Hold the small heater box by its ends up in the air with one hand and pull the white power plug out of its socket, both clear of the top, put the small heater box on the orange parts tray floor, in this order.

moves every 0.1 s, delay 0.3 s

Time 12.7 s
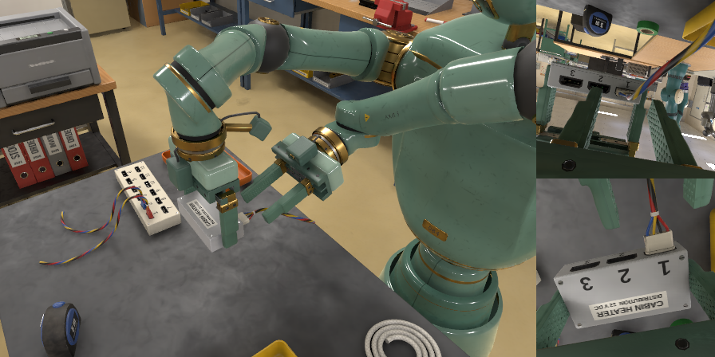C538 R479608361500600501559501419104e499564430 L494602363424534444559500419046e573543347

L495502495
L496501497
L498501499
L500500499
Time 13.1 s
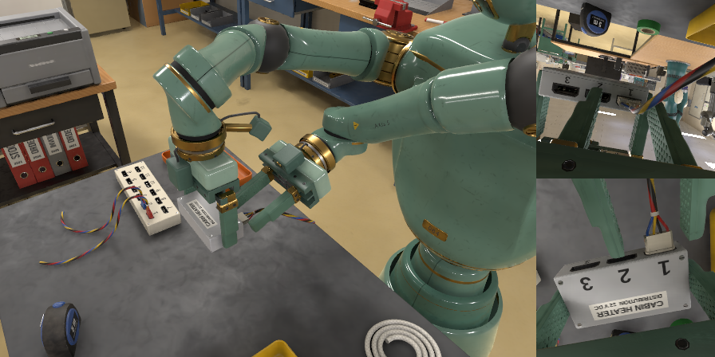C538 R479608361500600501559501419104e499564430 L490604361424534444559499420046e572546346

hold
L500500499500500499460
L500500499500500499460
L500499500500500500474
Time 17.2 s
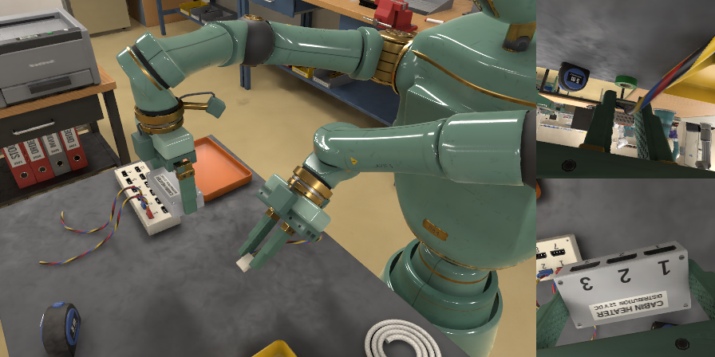C538 R459611386500600499559499420104e491569453 L491624352439565455559499419020e572559330

R505502550 L501525499501500499500
R507502550 L501520500
R507502550 L501515500
R507502550 L501510501
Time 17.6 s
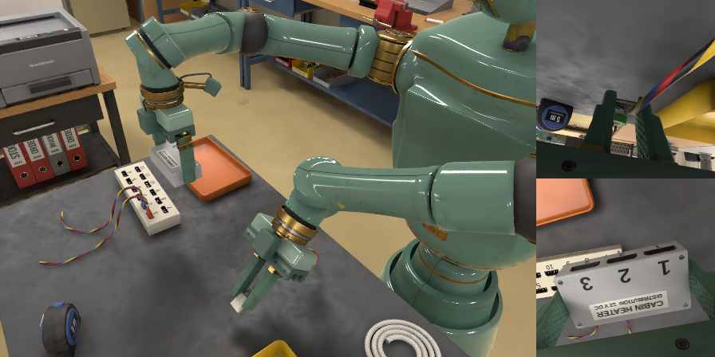C538 R458612408500600499560499420104e491571475 L490639348445573460559500419020e571569328

R507503550 L501506501500500500526
R507509548500499500500 L501503500
R506517544 L501499500
R505528535 L503493502
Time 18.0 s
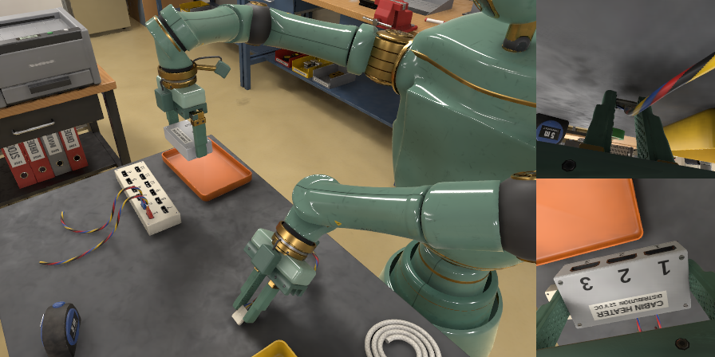C538 R461614430500600499560499420104e496574495 L490645348445573460559500419020e570573328

R503538524 L505486503
R502541512 L507479504
R501538504 L508474506
R501533501 L509471507
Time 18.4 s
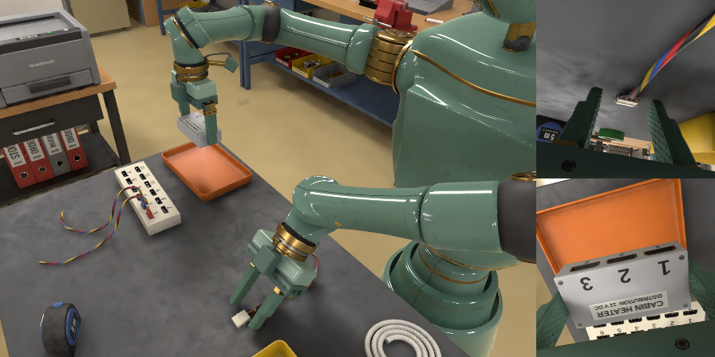C538 R463624447500600499560499420104e503580508 L491644349445573460559500419046e571571328

R500527500 L509470507
R500521499 L509472506
R500516499 L507477505
R501510499 L504487503
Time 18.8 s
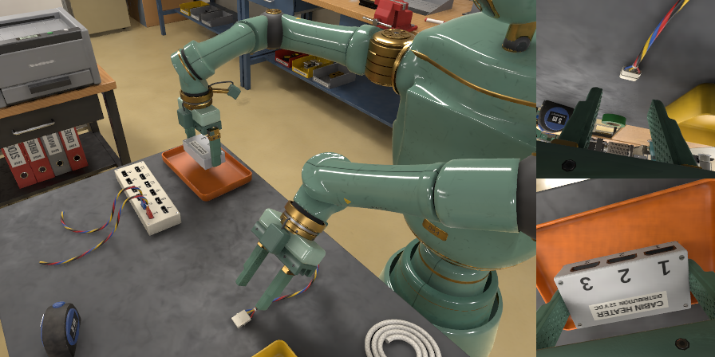C538 R463640449501600499561499420104e504584509 L494633351445573460559500419046e573561327

R501506500
L501499500
R501502500500501500500
hold
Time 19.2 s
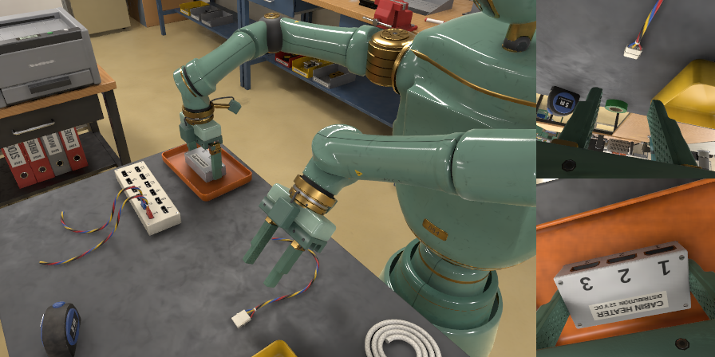C538 R463647449500600499561499420104e504585509 L497625353445573460559500419046e575557327

hold
R500499500500500500500
hold
hold
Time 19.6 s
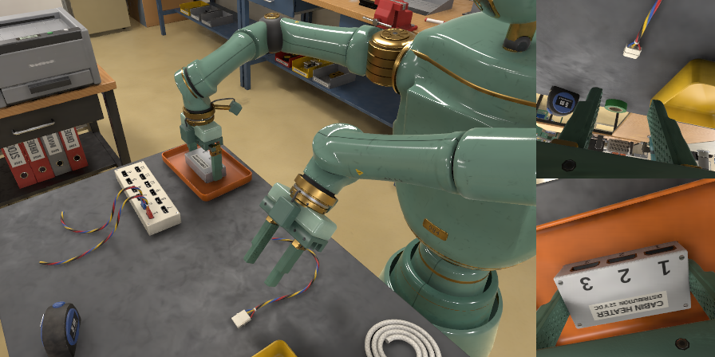C538 R463647449500600500560500420104e504585509 L497625353445573460559500419046e575557327

hold
R501500500500500500510
hold
R500499500
R500492500
R501484500
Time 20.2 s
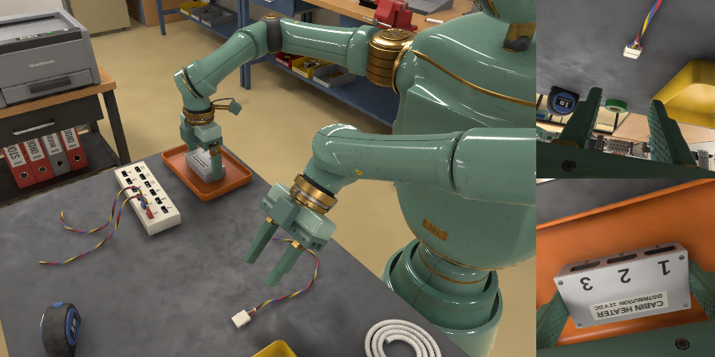C538 R463647449500600500560500420110e504585509 L497625353445573460559500419046e575557327

R501474501
R501466501
R501460500
R501456500
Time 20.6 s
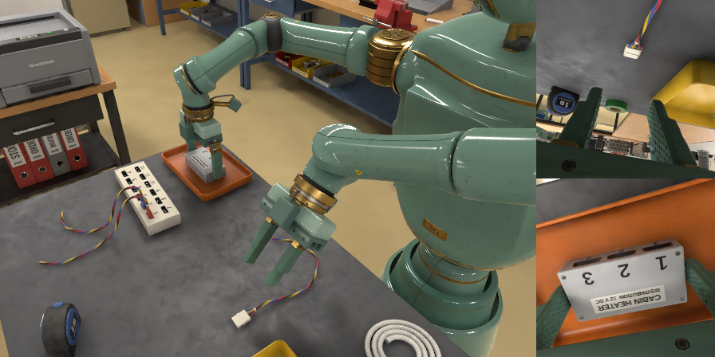C538 R463642449500600500560500420110e504584509 L497625353445573460559500419046e575557327

R501459500500500499500
R501466500
R500479500
hold
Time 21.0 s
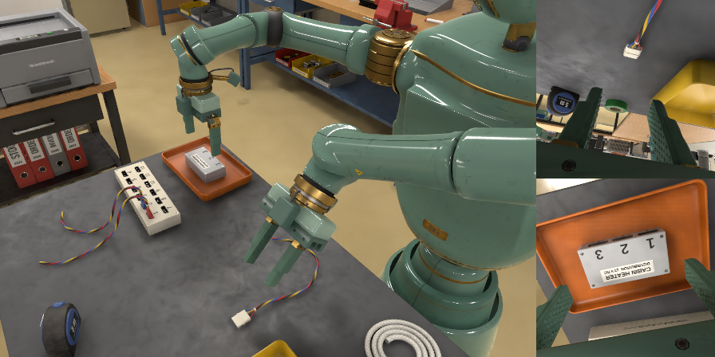C538 R463625449500600499560500420110e504579509 L497625353445573460559500419046e575557327

hold
hold
hold
hold
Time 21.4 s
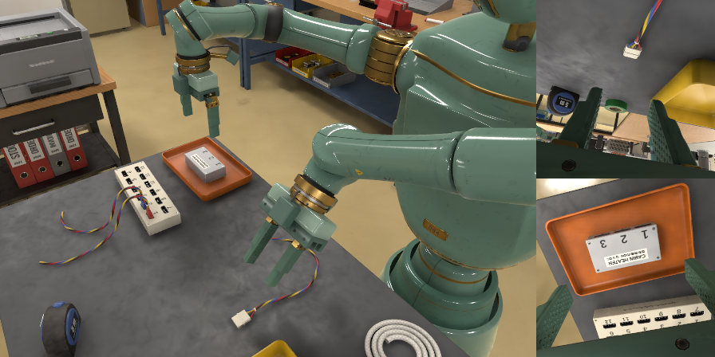C538 R463617449500600499560499420110e503578508 L497625353445573460559500419046e575557327

hold
hold
hold
hold
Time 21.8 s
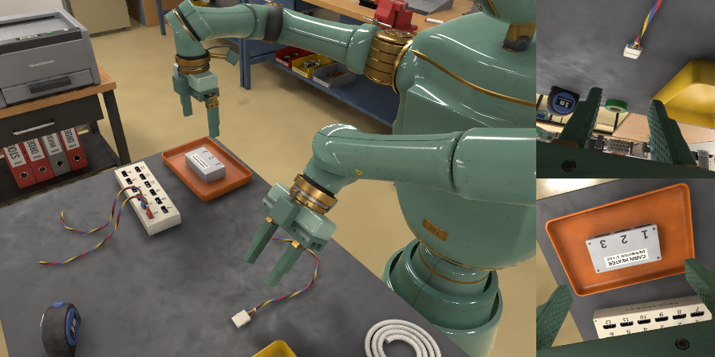C538 R463617449500600500560499420110e503578508 L497625353445573460559500419046e575557327

hold
hold
hold
